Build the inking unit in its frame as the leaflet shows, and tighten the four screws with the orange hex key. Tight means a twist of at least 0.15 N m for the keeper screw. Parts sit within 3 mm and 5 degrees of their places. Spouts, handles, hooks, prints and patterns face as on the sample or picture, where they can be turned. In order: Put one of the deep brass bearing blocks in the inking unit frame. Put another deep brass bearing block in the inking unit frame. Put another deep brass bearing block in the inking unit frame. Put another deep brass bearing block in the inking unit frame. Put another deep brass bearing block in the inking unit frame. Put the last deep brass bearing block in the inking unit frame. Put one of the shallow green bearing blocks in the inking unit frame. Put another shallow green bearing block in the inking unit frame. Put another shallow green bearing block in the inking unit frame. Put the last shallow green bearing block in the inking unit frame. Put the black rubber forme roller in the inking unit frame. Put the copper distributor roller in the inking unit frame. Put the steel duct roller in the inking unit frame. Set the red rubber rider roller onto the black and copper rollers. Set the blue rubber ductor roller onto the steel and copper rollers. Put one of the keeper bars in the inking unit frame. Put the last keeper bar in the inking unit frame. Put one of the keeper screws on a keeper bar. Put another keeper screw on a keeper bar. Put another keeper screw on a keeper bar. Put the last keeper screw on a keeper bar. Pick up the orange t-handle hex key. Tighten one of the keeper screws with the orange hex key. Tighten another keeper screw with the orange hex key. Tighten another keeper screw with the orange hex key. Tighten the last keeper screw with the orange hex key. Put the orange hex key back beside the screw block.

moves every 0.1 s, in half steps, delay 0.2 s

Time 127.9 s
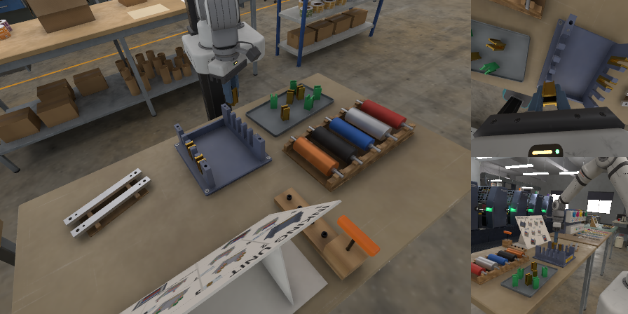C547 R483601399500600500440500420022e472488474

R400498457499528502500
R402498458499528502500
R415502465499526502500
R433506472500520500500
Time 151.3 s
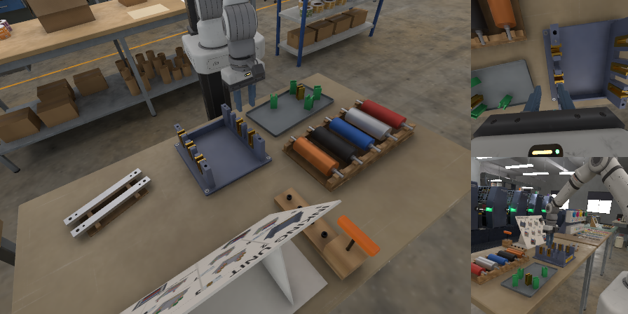C547 R502604401500600499413500452033e483489475

R577500578502510501500
R577498578501508498500
R575500577501508498500
R575500577500510500500
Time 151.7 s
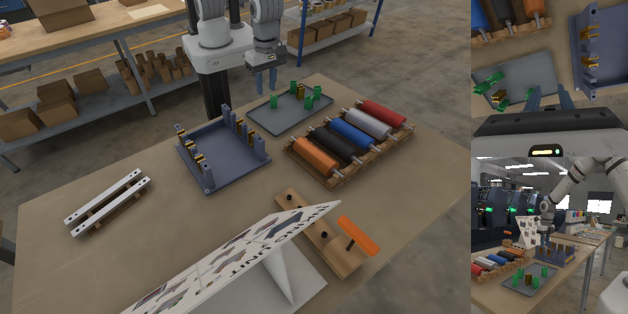C547 R519604418499600500409499458033e490485485

R578500576500510500500
R577500578501508498500
R573506576501508498500
R567530566501508498500
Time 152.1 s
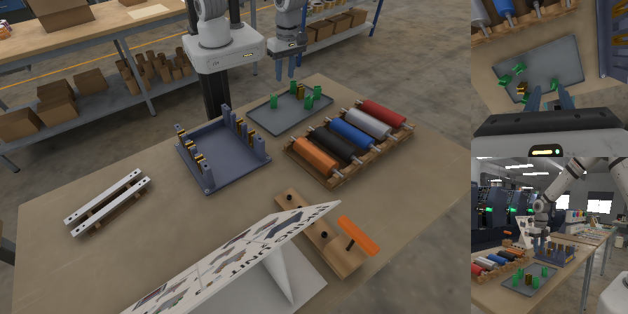C547 R536604435500600499407499464033e496482493

R557554554502508501500
R534566534502508501500
R515564515501506498500
R503544506501504498500
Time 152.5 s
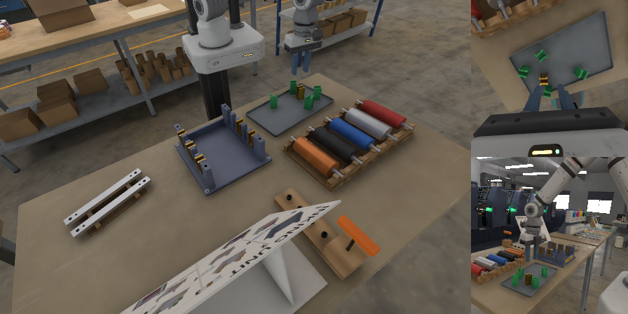C547 R550612449499600500405499470033e506486494

R501524503
R500510500
R500504500
hold
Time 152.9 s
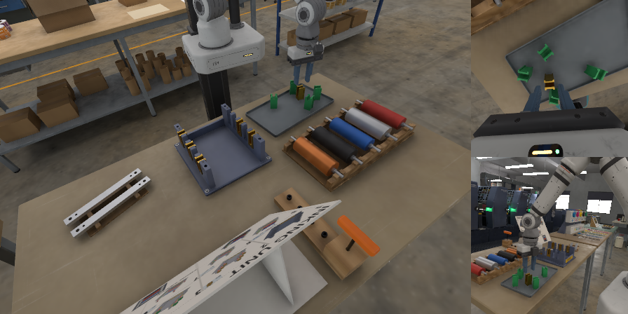C547 R551621450500600500404500473033e509489491

R500500500
hold
hold
R500516500
R500534500
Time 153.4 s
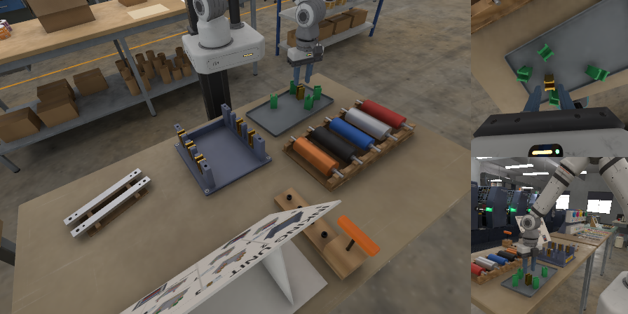C547 R551621450500600500404500473033e509489491

R500546500500502500500
R500548500
R500540500
R500526500
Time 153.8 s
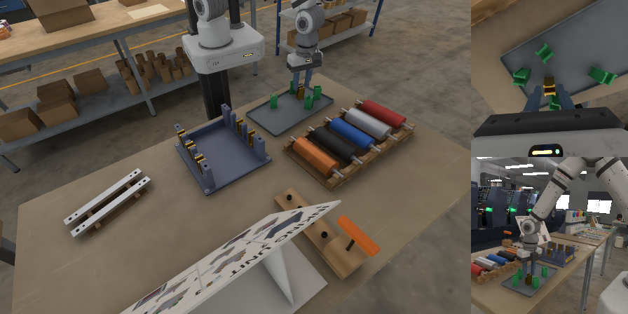C547 R551629450500600500404500473033e513494487

R500514500
hold
hold
R500498500500500500467
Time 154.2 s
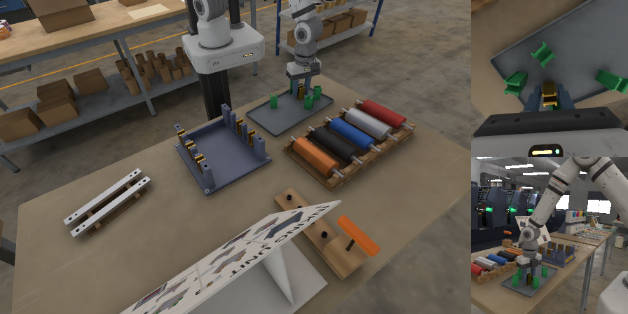C547 R551634450500600500404500473033e515496485

hold
hold
hold
R500496500
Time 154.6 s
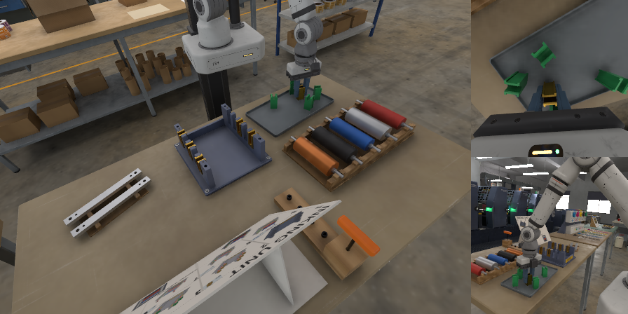C547 R551634450500600500404500473022e515496485

R500478500
R499458502
R499440502
R497426501
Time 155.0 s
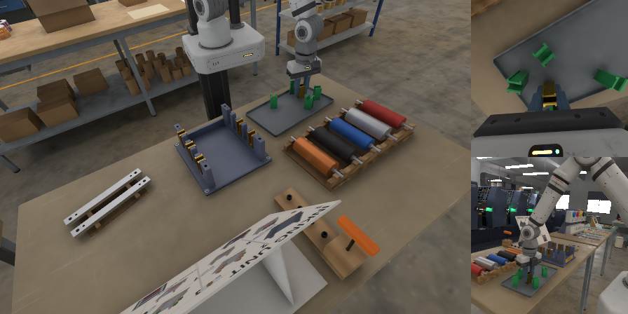C547 R551629450500600500404500473022e513493487

R491414495500496500500
R481408488500492500500
R461416475500490500500
R442432461500490500500
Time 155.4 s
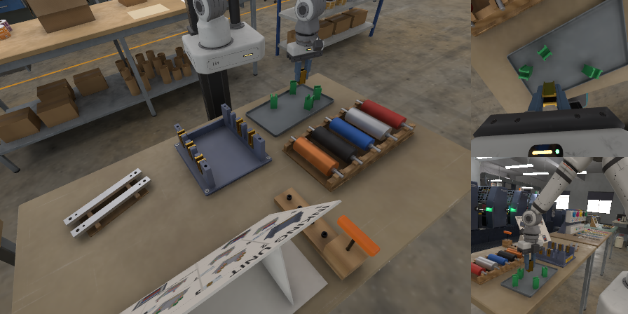C547 R549611449500600500404500471022e504484495

R425456450500490500500
R416478445500490500500
R412492443499490502500
R410498442499490502500
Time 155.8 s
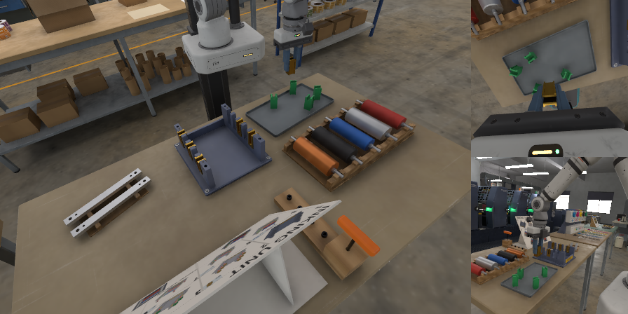C547 R533601439501600500407501463022e493480496

R411500441499492502500
R411500441500492500500
R411500441500490500500
R410500442499490502500
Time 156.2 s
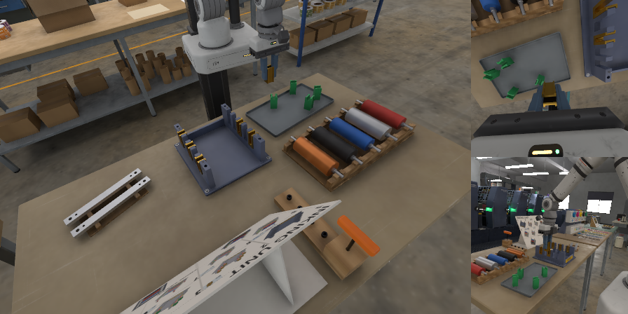C547 R514601426501600500410501457022e485480490

R412500443499490502500
R416502445499490502500
R426504451500492500500
R443508462500494500500
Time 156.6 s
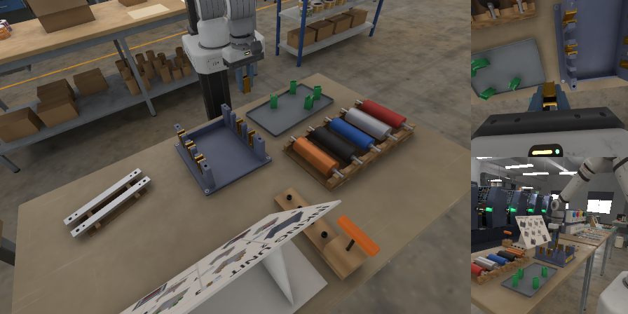C547 R494601413500600500413500450022e477483483

R465508477
R481506488499498502500
R493504496
R498502499
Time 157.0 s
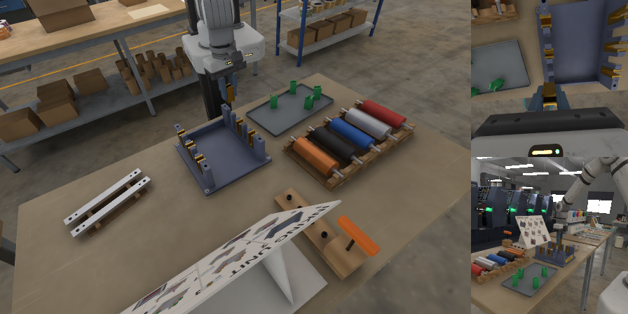C547 R485603407500600500415500447022e474485479

R500500500
R500500500
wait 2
R500516500
R501532498
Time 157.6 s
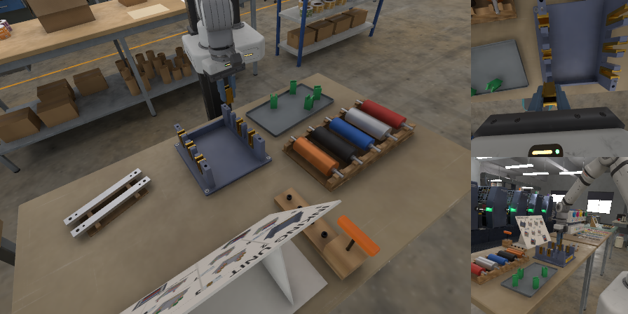C547 R485603407500600500415500447022e474485479

R501534498
R500526500
R501518503
R500516500
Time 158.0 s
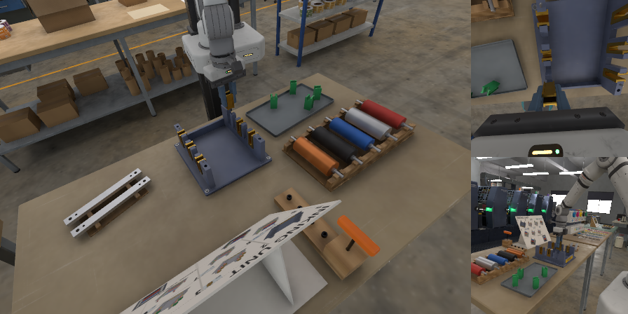C547 R485609407500600500415500447022e475488475

R500518500
R500522500
R501532498
R501540498
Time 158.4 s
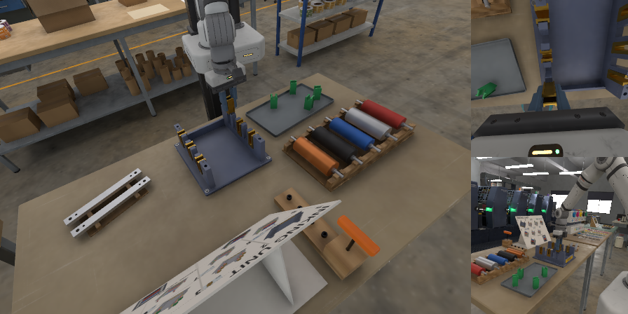C547 R485613407500600500415500447022e475490473

R501540498
R501534498
R501526498
R501516498
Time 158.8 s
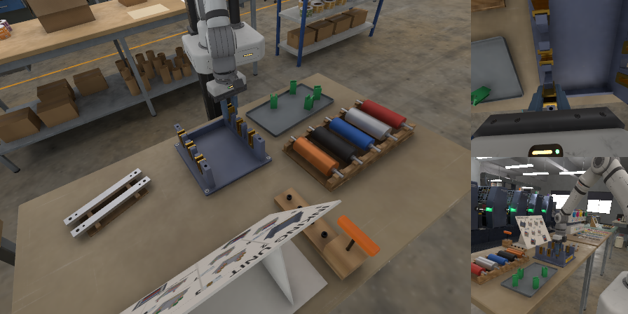C547 R485622407500600500415500447022e476494468

R501508498
hold
hold
R500500500
